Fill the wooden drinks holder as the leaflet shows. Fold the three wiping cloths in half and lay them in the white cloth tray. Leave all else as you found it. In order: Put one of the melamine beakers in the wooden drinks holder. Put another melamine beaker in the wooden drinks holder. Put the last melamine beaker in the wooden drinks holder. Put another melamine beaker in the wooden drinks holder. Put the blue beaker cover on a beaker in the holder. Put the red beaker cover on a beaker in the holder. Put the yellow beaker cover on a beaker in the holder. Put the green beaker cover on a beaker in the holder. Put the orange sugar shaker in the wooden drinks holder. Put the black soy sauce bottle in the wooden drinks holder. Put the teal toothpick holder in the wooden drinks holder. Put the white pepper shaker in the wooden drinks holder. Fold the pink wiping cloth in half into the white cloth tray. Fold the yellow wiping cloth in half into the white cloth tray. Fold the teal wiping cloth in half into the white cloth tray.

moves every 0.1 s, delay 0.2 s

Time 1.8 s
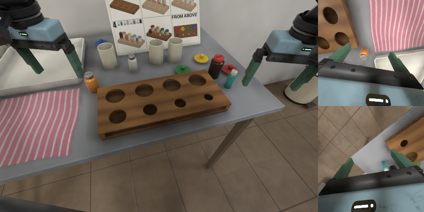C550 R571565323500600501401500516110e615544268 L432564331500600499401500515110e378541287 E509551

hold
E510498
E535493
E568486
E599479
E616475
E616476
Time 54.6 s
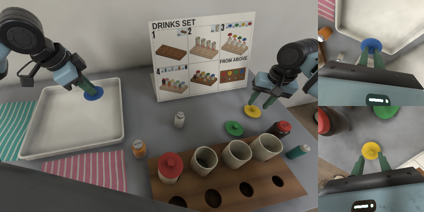C551 R593610340500600500407500538040e615552266 L445588334527595515453500588016e368545283 E512552

R500503499500500500497
R500507499
R499513499
R499516500501499500497
R500514500
R500509499500500500497
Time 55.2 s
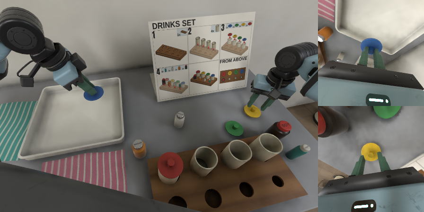C551 R593614340500600500407500537034e615554266 L445588334527595515453500588016e368545283 E512552

R500504499
hold
hold
R500500500500500500497
hold
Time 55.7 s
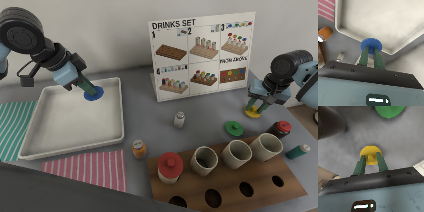C551 R593618340500600500407500537031e614555266 L445588334527595515453500588016e368545283 E512552

R500500500500500500497
hold
R500500500500500500497
hold
R500500500500500500497
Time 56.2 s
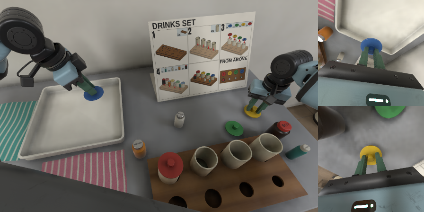C551 R593618340500600500407500537022e614555266 L445588334527595515453500588016e368545283 E512552

hold
R500500500500500500497
hold
R500500500500500500497
hold
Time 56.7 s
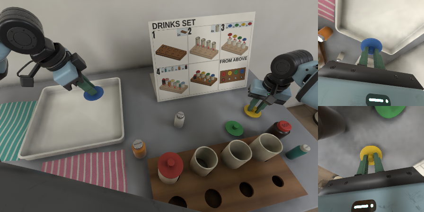C551 R593618339500600500407500537017e614555266 L445588334527595515453500588016e368545283 E512552

R500500500500500500497
hold
R500500500500500500497
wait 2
R499494500
R499486499
R498473498
R498464497
R498458497
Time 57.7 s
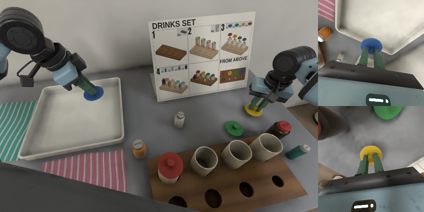C551 R592609339500600500407500537016e615553265 L445588334527595515453500588016e368545283 E512552

R496458496e504480499
R490464492500498500500e505482497
R484473487500497500500
R476482481500495500500
R469490477499494501500
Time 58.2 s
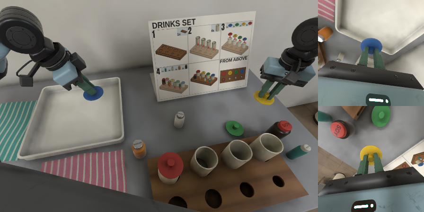C551 R587590334500600501406500534016e618544264 L445587334527595515453500588016e368545282 E512552

R465494475499493501500
R465496474500493500500
R464496473500493500500e500497500
R464496473499493500500
R464495474499493500500
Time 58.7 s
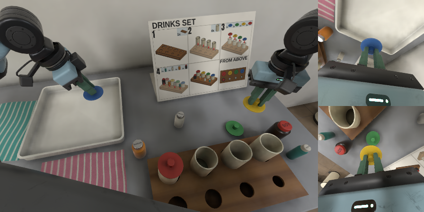C551 R567587320500600501402500521016e619543263 L445587334527595515453500588016e368545282 E512552

R464496474500493501500
R465496474500493501500
R465496474499493500500
R465496473499493500500
R467497472500493500500e488496511
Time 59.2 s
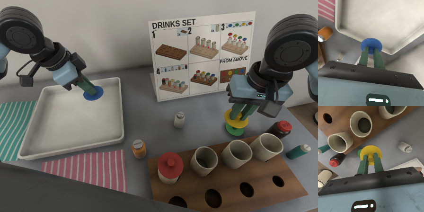C551 R550585307500600500400500509016e615543267 L445587334527595515453500588016e368545283 E512552

R470500469500493501500e490497509
R472502467500494501500
R477506468499495500500
R481509473499496500500
R488510482500497500500
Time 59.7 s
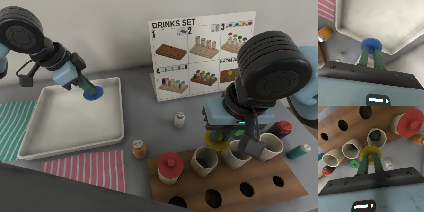C551 R533586288500600500400500497016e608542273 L445587334527595515453500588016e368545283 E512552

R494508491500498500500
R497505497
R499502499
hold
hold
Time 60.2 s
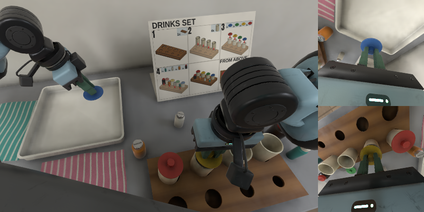C551 R530589285500600500400500494016e606545274 L445587334527595515453500588016e368545282 E512552

hold
R500502501
R500504502
R500505501
R500505500
R500505500
R500505500
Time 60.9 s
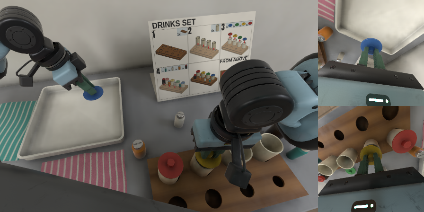C551 R530591285500600500400500494016e606546274 L445587334527595515453500588016e368545282 E512552

R500505500
R500505500
R500505500
R500505500
R500500500
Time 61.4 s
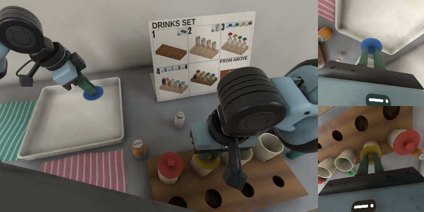C551 R530593285500600500400500494016e606547274 L445587334527595515453500588016e368545282 E512552

hold
hold
hold
hold
hold
R500500500500500500524
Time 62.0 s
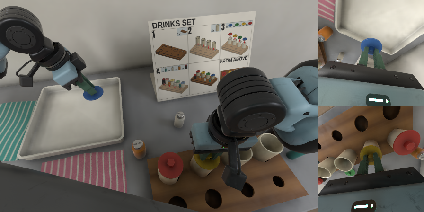C551 R530593285500600500400500494016e606547274 L445587334527595515453500588016e368545282 E512552

hold
hold
hold
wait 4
R500494500
R501487501
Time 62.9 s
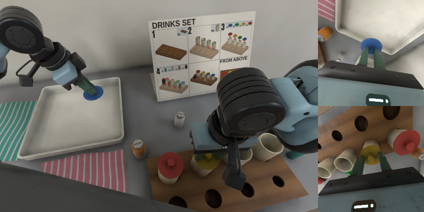C551 R530593285500600500400500494040e606547274 L445587334527595515453500588016e368545282 E512552

R506482506499501501500
R513481512499503501500
R522487519500504500500
R528495526500505500500
R532500529500506500500
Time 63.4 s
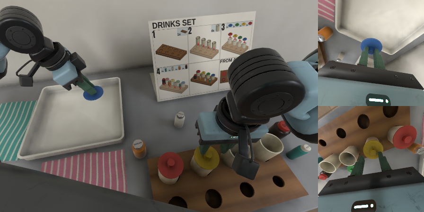C551 R536585290499600500400499498040e610543271 L445587334527595515453500588016e368545282 E512552

R533502530500507499500
R533502530500507499500
R533502530500507500500
R533501531500507500500e509497491
R532502530500506500500
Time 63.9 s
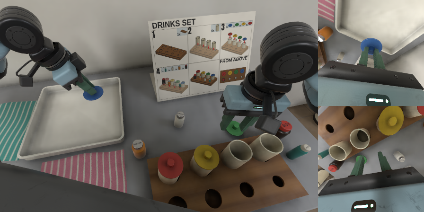C551 R554586306499600499401499511040e617544265 L445587334527595515453500588016e368545282 E512552

R529507527501505499500
R525514522501505499500
R516524514
R508534506500502500500
R502540502
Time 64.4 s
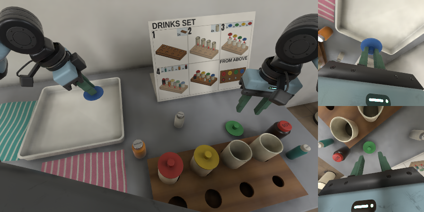C551 R568592319500600499402500520040e619546263 L445587334527595515453500588016e368545282 E512552

R500539500e500515498
R499530499
R500518500
R499508500
hold
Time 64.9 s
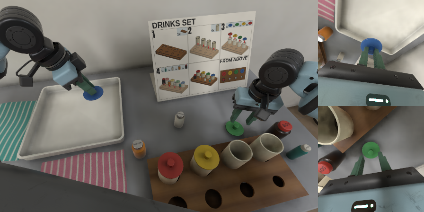C551 R569608320500600499402500521040e619553262 L445587334527595515453500588016e368545282 E512552

hold
R500500500
R500501500500500500497
R501503500
R501507500500500500497
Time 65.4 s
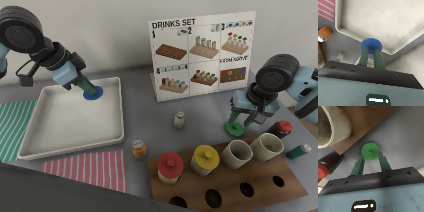C551 R568610320500600499402500521037e619554262 L445587334527595515453500588016e368545282 E512552

R501512500501500500500
R500515500501499500497
R500513501
R500509501
R500504500
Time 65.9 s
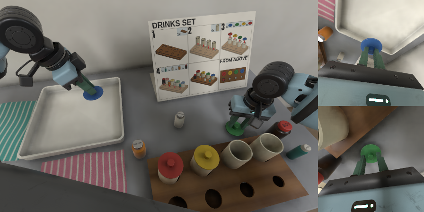C551 R569616320500600500402500520031e618557261 L445587334527595515453500588016e368545282 E512552

hold
hold
hold
R500500500500500500497
hold
R501500500500500500497
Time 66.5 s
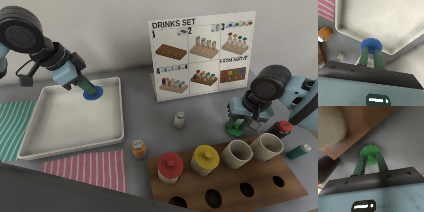C551 R569617320500600500402500520028e618557261 L445587334527595515453500588016e368545282 E512552

hold
R500500500500501500497
hold
R500500500500500500497
hold
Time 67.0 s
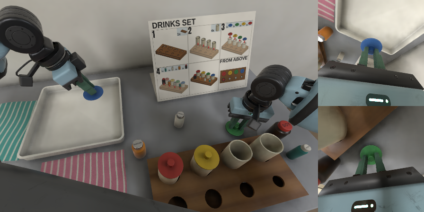C551 R569617320500600500402500521022e618557261 L445587334527595515453500588016e368545282 E512552

R500500500500500500497
hold
R500500500500500500497
hold
R500500500500500500497
hold
R500500500500500500497
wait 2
R500494500
R500486500
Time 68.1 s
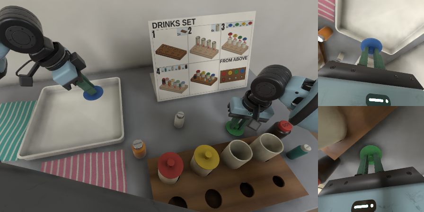C551 R569617320500600500402500521016e619557261 L445587334527595515453500588016e368545282 E512552

R500474500
R500465500e502482502
R500460501e501479503
R500459500e500480503
R499460498
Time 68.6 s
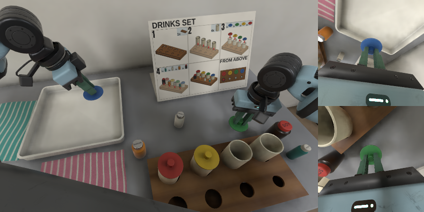C551 R569602320500600500402500521016e619550262 L445587334527595515453500588016e368545282 E512552

R498463495
R493473486
R488483477
R485492469
R482497464
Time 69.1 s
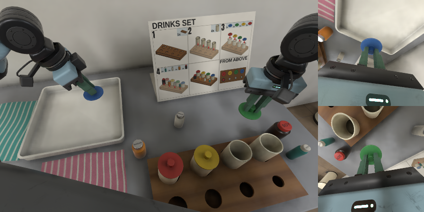C551 R566585314500600500402500521016e621543261 L445587334527595515453500588016e368545282 E512552

R481500462e504498495
R481501463e502497497
R484504467
R487508473
R492510483499500500500
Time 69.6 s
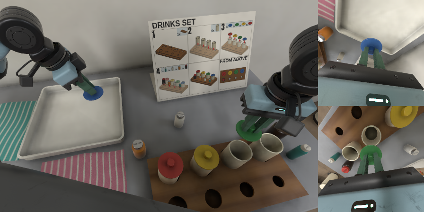C551 R557585296500600501402500521016e623543258 L445587334527595515453500589016e368545282 E512552

R496509492
R498506498
hold
R500500500
hold
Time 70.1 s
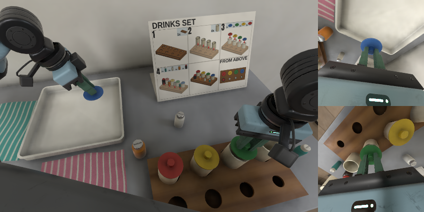C551 R554589290500600500402500521016e623545258 L445587334527595515453500588016e368545282 E512552

hold
R501502500
R501504500
R501505500
R500505500
R500505500
